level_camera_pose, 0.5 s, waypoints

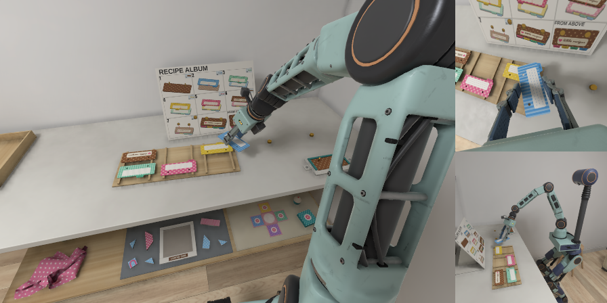R 24 478 602, -34 85 41, 77 0 63, 55. Base. Camera 579, 0 68 74, 100 0 0
R506619401466585541577500563055 B500500500

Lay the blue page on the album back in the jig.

R534618398499586551600501501049
